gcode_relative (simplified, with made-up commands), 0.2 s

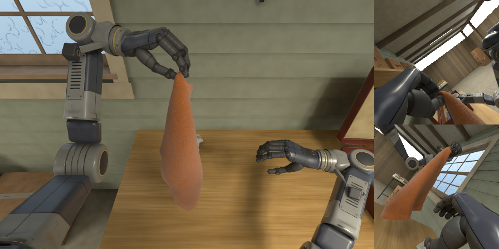R 462 -254 1065, 17 70 -69, 18 67 72, 54, tips 15 12 124, 21 82 126, 4 81 125, -13 82 121, -28 84 110. L 478 17 1363, -22 -68 -70, 22 66 -71, 0, tips 20 -46 121, 20 -62 126, 4 -55 124, -12 -53 122, -27 -55 109. Base. Head 0 40. Camera 120 -1 1526, 76 0 -65, 0 -100 0

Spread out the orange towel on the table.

T1 G91 G1 X0.1 Y0.2 Z2.2 A0.9 B-0.5 C1.9 S53.9
T2 G91 G1 X-5.6 Y-0.8 Z0.3 A0.0 B-0.1 C-3.6 S0.0
